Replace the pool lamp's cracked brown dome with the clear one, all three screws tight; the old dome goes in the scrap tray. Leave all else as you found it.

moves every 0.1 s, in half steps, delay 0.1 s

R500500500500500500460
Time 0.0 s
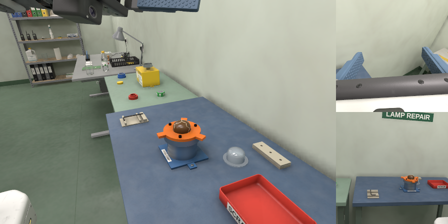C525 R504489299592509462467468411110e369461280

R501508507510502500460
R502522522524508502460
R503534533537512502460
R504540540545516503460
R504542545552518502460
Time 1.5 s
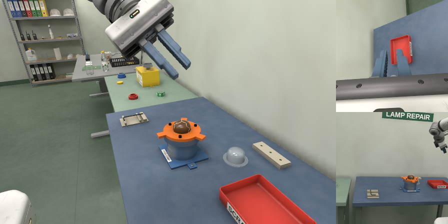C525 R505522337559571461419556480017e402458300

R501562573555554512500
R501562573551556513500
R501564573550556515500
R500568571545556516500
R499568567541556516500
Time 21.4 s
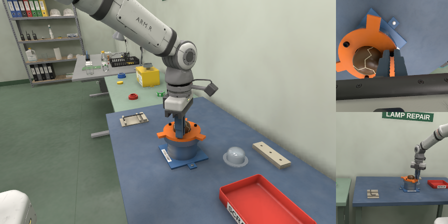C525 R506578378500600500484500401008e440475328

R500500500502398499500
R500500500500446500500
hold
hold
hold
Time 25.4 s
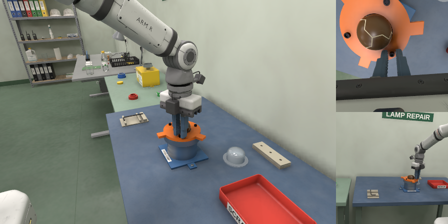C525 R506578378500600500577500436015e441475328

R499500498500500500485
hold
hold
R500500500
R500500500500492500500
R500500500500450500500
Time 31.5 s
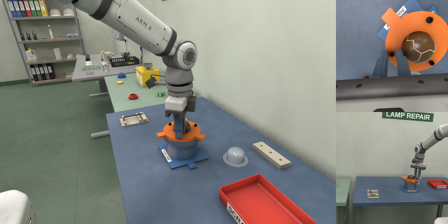C525 R506578378500600500554500584016e440475328

R500500500498628501500
R500500500499630498500
R500500500499630498500
R500498500500628500500
R500498500500628500500
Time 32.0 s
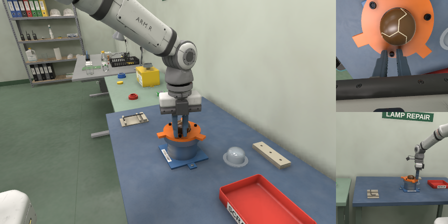C525 R506578378500600500599500488016e440475328

R500500500498602501500
R499500498498554501500
R500500500500516500500
hold
hold
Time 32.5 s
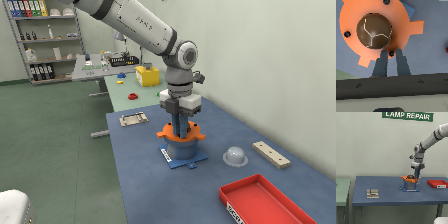C525 R506578378500600500577500436016e440475328

R500500500500500500485
hold
hold
hold
hold
hold
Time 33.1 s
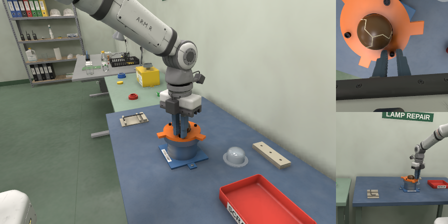C525 R506578378500600500577500436010e440475328

hold
hold
R499500498500492500500
R499500498500454500500
R499500498500410500500
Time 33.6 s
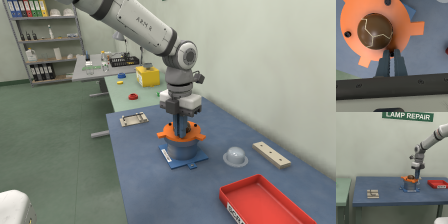C525 R506578378500600500584500445008e440475328

R499500498500386500500
R500500500500380500500
R500500500501380502500
R500500500501380502500
R500500500503380500500
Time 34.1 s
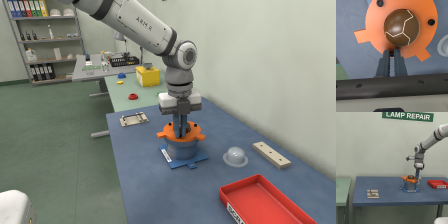C525 R506578378500600500590500543008e440475328

R500500500502380499500
R500500500502380499500
R500500500500380500500
R500500500500380500500
R500500500500378500500
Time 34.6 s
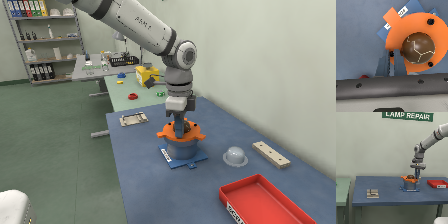C525 R506578378500600500509500600008e440475328

R500500500502378499500
R500500500503380500500
R501500502501380502500
R501500502500380500500
R501500502502380499500
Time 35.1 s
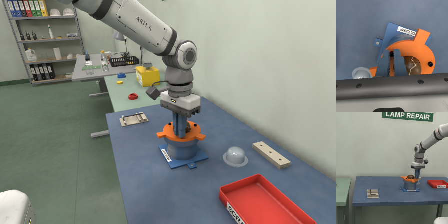C525 R506578377500600500418500557008e440475328

R501500502502380499500
R501500502503380500500
R501500502503380500500
R501500502502380499500
R498500501502378499500
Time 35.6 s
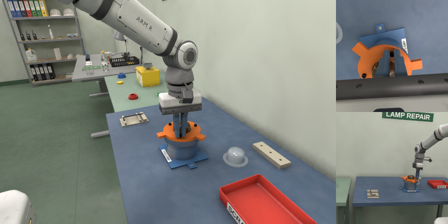C525 R506578377500600500409500458008e440475328

R498500501502378499500
R498500501503380500500
R498500501501380502500
R500498500500388500500
R500496500500426500500
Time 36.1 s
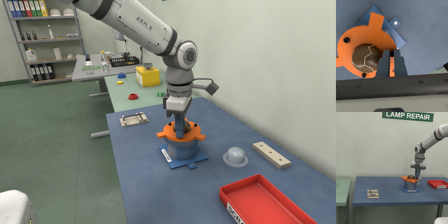C525 R506578378500600500490500400008e440475328

R500496500502468499500
R500496500500484500500
R500498500500478500500
R500498500500454500500
R500500500500436500500
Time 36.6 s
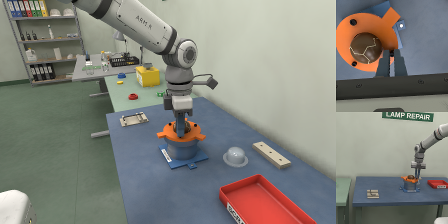C525 R506577378500600500520500402008e440475328

R499500498500450500500
hold
hold
hold
R500500500500496500500
R500502500500492500500
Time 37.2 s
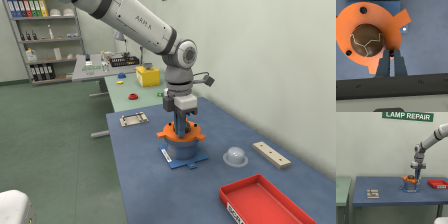C525 R506578378500600500541500409008e440475328

R500504500500492500500
R500504500500494500500
hold
R500500500500498500500
hold
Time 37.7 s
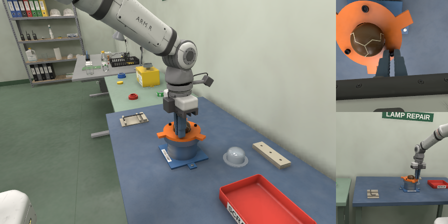C525 R506578378500600500546500411008e440475328

hold
R500500500500500500510
R500500500500500500508
hold
hold
hold
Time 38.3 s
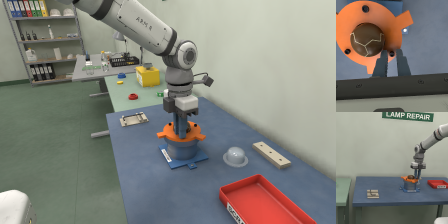C525 R506578378500600500546500411016e440475328

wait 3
R500496500500504500500
R500476500500522500500
R501456502500548500500
R504452505500580500500
R509466511500604500500
R516482520500616500500
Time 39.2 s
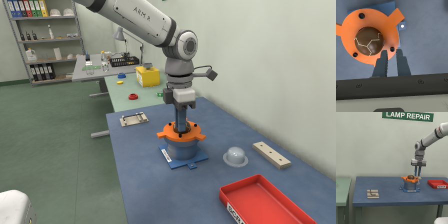C525 R507571378500600500508500400016e439474327

R521492527498618501500
R526498530498618501500
R529500531500618500500
R527500532499618498500
R527500532497618500500
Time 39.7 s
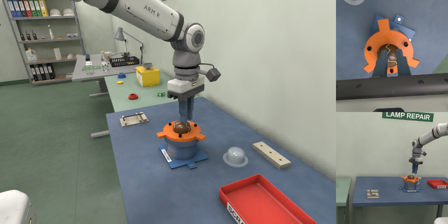C525 R513569385500600501419500442016e444479332

R527500532498620501500
R527502532500620500500
R523508526500618500500
R516516520499618498500
R510528513500618500500
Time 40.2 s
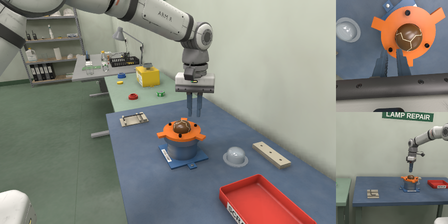C525 R519570393500600500408500540016e449485337

R504534505500612500500
R501534502500582500500
R500528500500546500500
R498520501500518500500
R499512498
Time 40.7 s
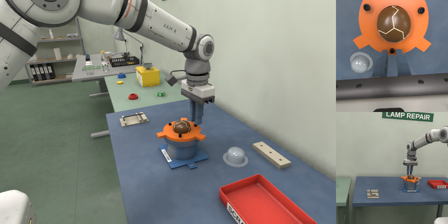C525 R520578394500600500456500590016e451488338

R500506500
hold
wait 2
R499498498
hold
R499498498500500500484
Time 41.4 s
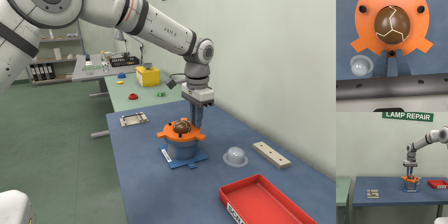C525 R520579394500600500457500590016e451488339

hold
R497500500500474500500
R499500498500426500500
R499500498500386500500
R499500498500372500500
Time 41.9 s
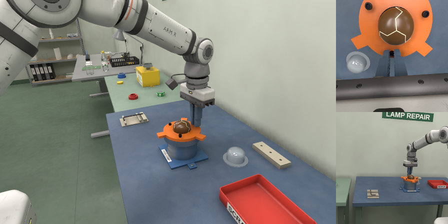C525 R520579394500600500431500572008e451488339

R499500498500370500500
R499500498500370500500
R499500498500370500500
R499500498501372502500
R499500498501372502500
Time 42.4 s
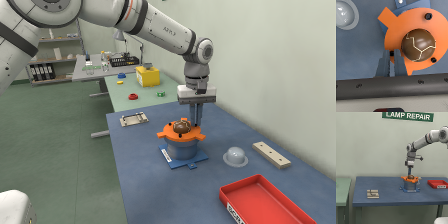C525 R520579394500600500405500468008e451488339

R499500498502372499500
R499500498502370499500
R499500498502370499500
R500500500500370500500
R500500500500372500500
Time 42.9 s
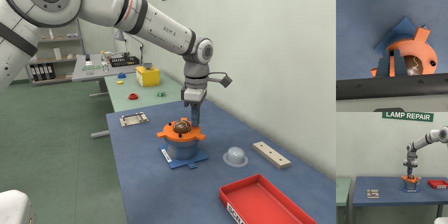C525 R520579394500600500487500401008e451488339

R500500500500398500500
R500500500500446500500
hold
R500500500500498500500
hold
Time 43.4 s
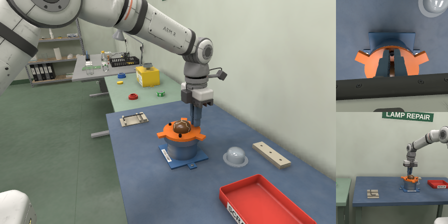C525 R520579394500600500544500410008e451488339

hold
R500500500500500500510
R500500500501500502507
hold
hold
R500498500499508498500
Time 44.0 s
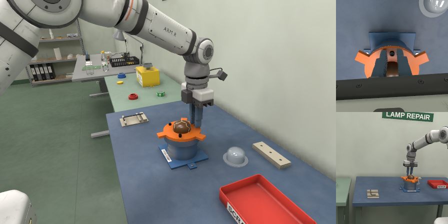C525 R520579394499600500544500410015e451488339

R500498500499550498500
R500500500500596500500
R499500498500622500500
R499500498500628500500
R500498500497630500500
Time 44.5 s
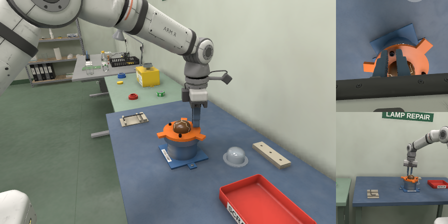C525 R520579394500600500480500402015e451488338

R500500500498630501500
R500500500498628501500
R500500500500628500500
R500498500499628498500
R500500500498630501500
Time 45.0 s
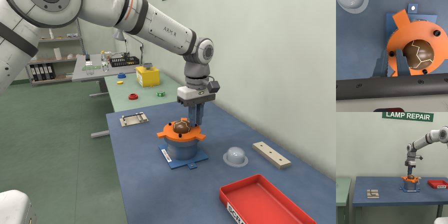C525 R520579394500600501403500476015e451488338

R500500500498630501500
R500500500498630501500
R500500500499628498500
R497498500500628500500
R499498498500628500500
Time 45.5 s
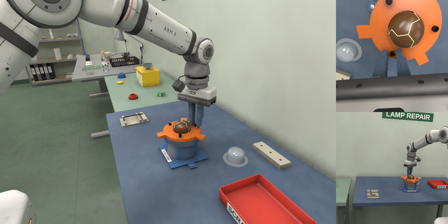C525 R520579394500600500436500577015e451488338

R500500500498630501500
R500502500498630501500
R500500500498628501500
R500498500500628500500
R500498500499628498500
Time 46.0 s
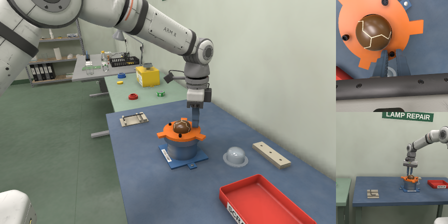C525 R520579394500600500541500591015e451488339

R500500500499630498500
R500500500498630501500
R500500500500630500500
R500500500500628500500
R497498500500628500500
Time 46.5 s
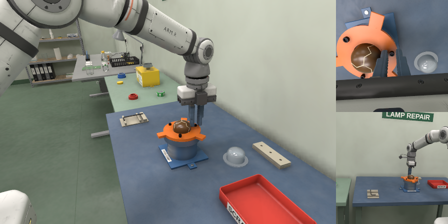C525 R520579394500600500600500502015e451488338

R499498498498620501500
R500500500498580501500
hold
hold
hold
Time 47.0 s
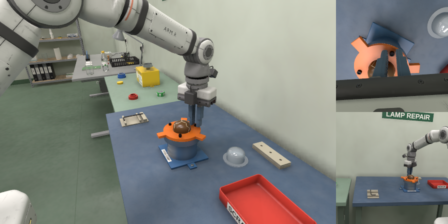C525 R520579394499600500579501438015e451488339

R500498500499500498485
hold
hold
hold
hold
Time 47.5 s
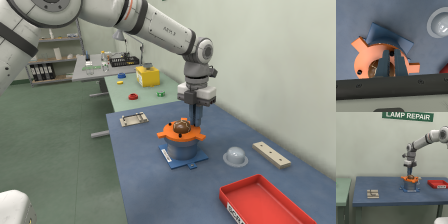C525 R520579394500600500579500438009e451488339

hold
R500500500501474502500
R500500500503426500500
R500500500503388500500
R500500500502374499500
R500500500500372500500
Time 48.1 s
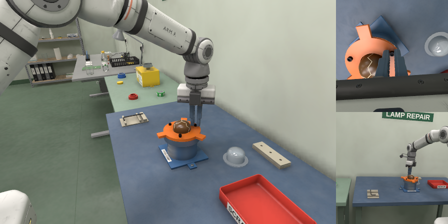C525 R520579394500600500600500499009e451488338

R500500500500370500500
R500500500500370500500
R500500500500370500500
R500500500501372502500
R499500498501372502500
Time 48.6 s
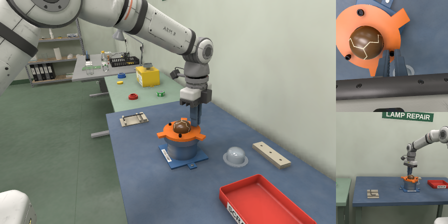C525 R520579394500600500544500590009e451488339

R499500498503372500500
R499500498502370499500
R499500498500370500500
R499500498500370500500
R499500498500372500500
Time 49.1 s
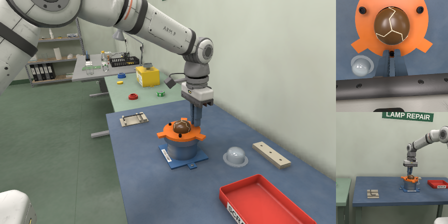C525 R520579394500600500439500579009e451488338

R499500498500372500500
R499500498500372500500
R499500498500370500500
R499500498500370500500
R499500498501370502500
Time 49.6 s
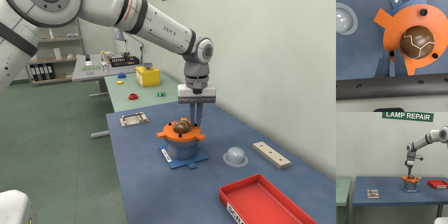C525 R520579394500600500402500479009e451488339

R499500498501372502500
R499500498500372500500
R499500498502372499500
R500500500502370499500
R500500500501370502500
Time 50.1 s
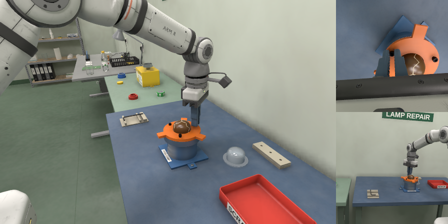C525 R520579394500600500476501403009e451488338

R499500498500370500500
R499500498500398500500
R499500498502446499500
hold
hold
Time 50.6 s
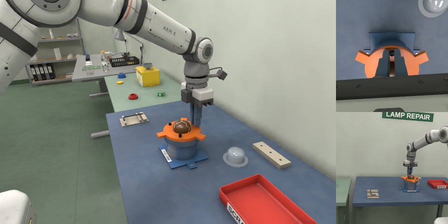C525 R520579394500600500544500410009e451487338

hold
R499500498498500501510
R499500498498500501506
hold
R500500500
R500500500500528500500
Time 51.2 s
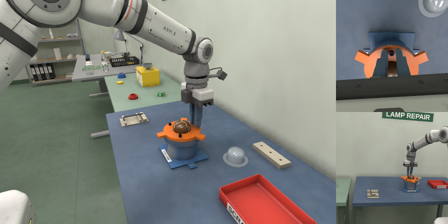C525 R520579394500600500544500410015e451488339

R500500500500576500500
R500498500500612500500
R500498500500626500500
R500500500499628498500
R500500500497630500500
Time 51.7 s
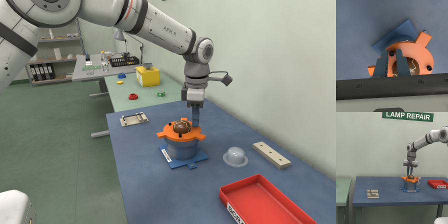C525 R520579394500600500459500409015e451488338

R500500500498630501500
R500500500500630500500
R500498500500628500500
R498498501498628501500
R500500500498628501500
